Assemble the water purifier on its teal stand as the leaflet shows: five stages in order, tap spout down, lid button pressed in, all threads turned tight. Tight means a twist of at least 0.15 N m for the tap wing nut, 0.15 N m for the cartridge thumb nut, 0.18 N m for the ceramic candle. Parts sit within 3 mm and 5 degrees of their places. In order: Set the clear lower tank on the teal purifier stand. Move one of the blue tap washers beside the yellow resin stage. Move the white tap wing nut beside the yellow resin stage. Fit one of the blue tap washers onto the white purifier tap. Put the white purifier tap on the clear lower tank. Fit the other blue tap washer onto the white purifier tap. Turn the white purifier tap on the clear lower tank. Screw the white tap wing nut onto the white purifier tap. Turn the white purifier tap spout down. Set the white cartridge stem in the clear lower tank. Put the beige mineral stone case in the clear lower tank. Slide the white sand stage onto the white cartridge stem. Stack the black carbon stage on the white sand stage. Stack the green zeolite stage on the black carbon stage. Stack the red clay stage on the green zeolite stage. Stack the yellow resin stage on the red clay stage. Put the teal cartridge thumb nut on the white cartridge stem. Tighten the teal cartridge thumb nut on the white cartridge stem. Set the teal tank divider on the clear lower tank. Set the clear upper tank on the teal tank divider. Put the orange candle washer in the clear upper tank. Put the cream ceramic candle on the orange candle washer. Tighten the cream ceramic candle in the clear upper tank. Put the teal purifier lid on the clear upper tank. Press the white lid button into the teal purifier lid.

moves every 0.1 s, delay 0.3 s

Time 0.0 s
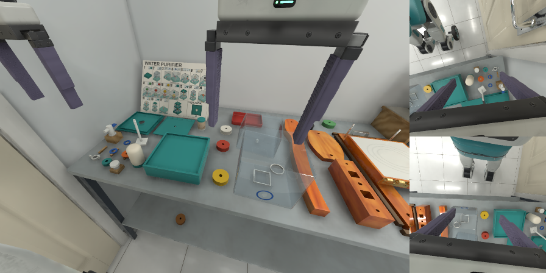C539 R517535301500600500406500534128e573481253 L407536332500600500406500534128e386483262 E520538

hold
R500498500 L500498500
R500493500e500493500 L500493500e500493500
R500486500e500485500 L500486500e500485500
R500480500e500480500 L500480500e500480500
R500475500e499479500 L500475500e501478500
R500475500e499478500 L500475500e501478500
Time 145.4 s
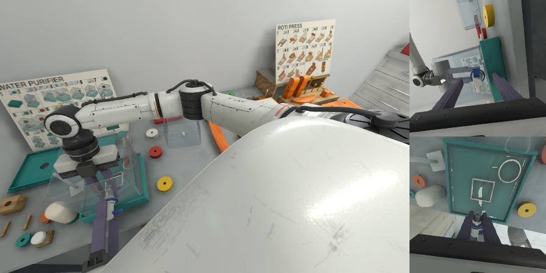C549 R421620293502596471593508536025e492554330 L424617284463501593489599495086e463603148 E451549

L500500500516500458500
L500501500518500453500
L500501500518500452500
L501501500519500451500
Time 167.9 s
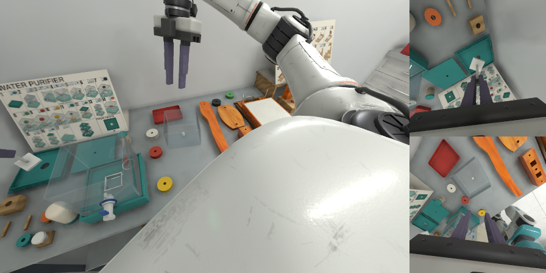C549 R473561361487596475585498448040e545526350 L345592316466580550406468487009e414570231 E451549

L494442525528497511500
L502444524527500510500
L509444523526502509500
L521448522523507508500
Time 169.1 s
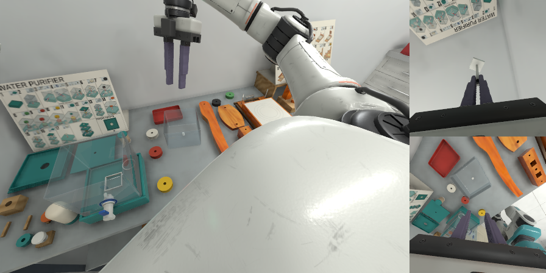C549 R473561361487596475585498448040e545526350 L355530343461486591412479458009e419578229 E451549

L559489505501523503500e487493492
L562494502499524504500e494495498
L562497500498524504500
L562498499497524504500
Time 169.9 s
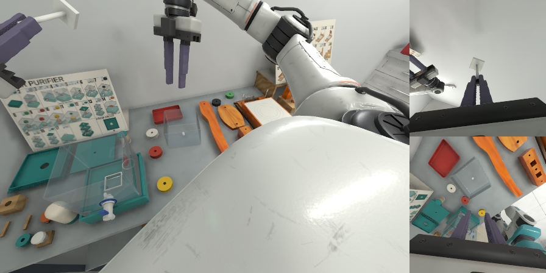C549 R473561361487596475585498448040e545526350 L404516349523474594405475517009e411573226 E451549

L544536479475520512500
L535540476472517513500
L525539474471514514500
L511534473471508515500
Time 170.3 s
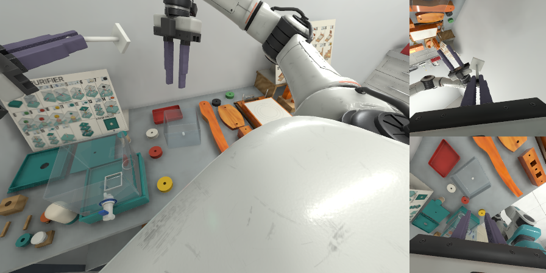C549 R473561361487596475585498448040e545526350 L429523345556497583420473553009e408566228 E451549

L496528473472502517500e488460500
L481522472473496519500
L471517471474492520500
L466513472475490520500
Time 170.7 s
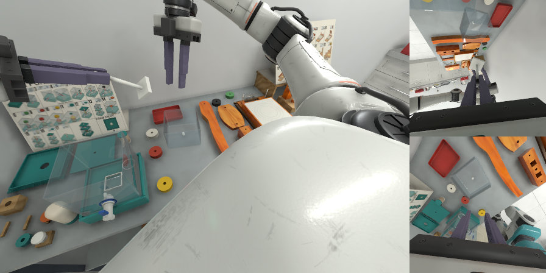C549 R473561361487596475585498448040e545526350 L440539334567541562437486576009e403553229 E451549

L465511473476489519500
L470509477480491516500
L476510482485493513500
L481520485488494511500
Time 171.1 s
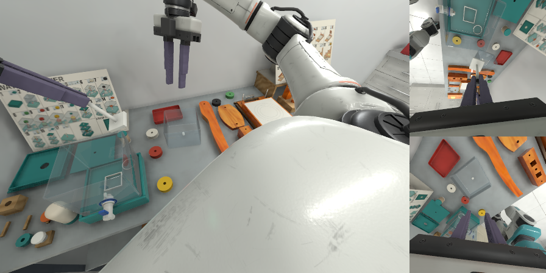C549 R473561361487596475585498448040e545526350 L429547321544579543431498573009e399535229 E451549

L486530488490495509500
L492538493494498505500
L497542498e493522493
L500544500e494524493
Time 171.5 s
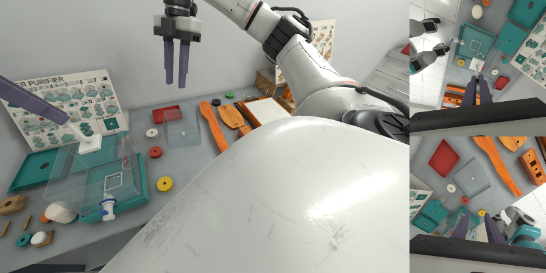C549 R473561361487596475585498448040e545526350 L417555312519595524422500563009e401527230 E451549

L501544501e496526493
L501544501e497525493
L500542500e498523493
L500537500e499519494
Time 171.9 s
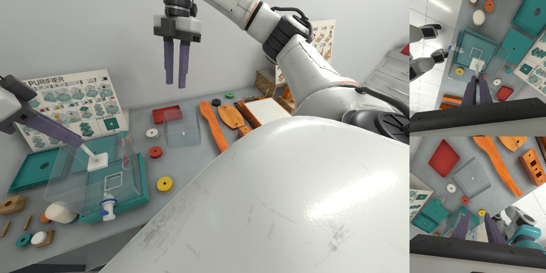C549 R473561361487596475585498448040e545526350 L416571311516597520422500563009e399535228 E451549

L500531500
L500518500
hold
hold
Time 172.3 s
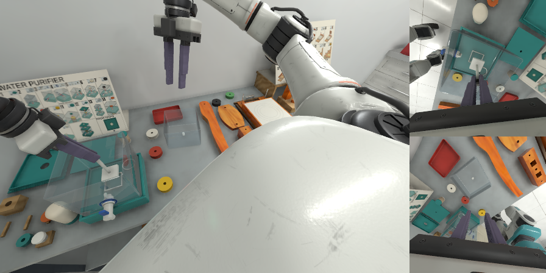C549 R473561361487596475585498448040e545526350 L416591311516596521422500563009e398545225 E451549

hold
hold
hold
L501499500
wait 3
L497504497
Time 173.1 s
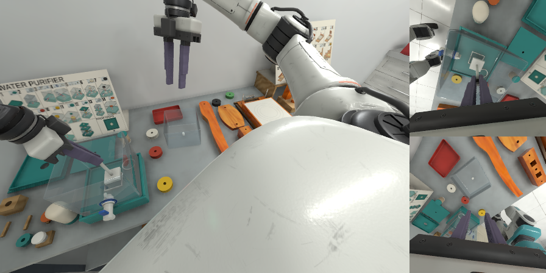C549 R473561361487596475585498448040e545526350 L416594311516596521422500563009e398548224 E451549

L494508495
L495510495500500499500
L497510497
L499507498
hold
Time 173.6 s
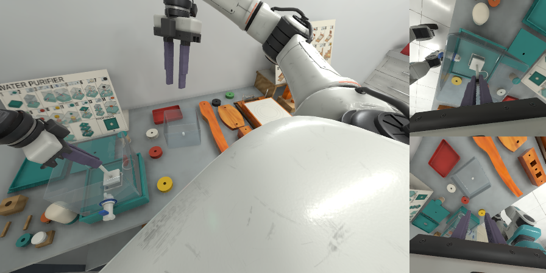C549 R473561361487596475585498448040e545526350 L415596310516596521422500563009e397549223 E451549

L500500500
hold
hold
L499500500500501500500
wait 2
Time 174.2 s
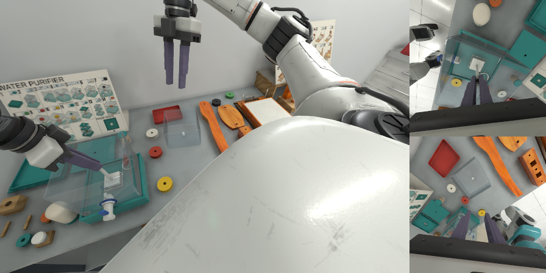C549 R473561361487596475585498448040e545526350 L414599309517596521422500563009e397550222 E451549

hold
L500503500
L500505500
L500506499
L500506500
